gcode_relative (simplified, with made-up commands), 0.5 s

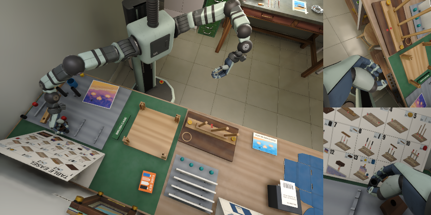R 223 -732 75, 54 19 -82, 33 -94 0, 15, tips 13 25 104, 20 53 105, 5 53 105, -8 35 47. L 474 139 244, -32 -91 -28, -39 -14 91, 20, tips 12 -23 105, 18 -55 105, 4 -55 105, -10 -56 102. Base. Camera 734 -443 962, -32 26 -91, 57 82 3

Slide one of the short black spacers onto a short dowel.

T1 G91 G1 X-38.8 Y0.5 Z62.3 A0.0 B0.0 C0.0 S0.5
T2 G91 G1 X0.0 Y0.0 Z0.0 A0.0 B0.0 C0.0 S19.1
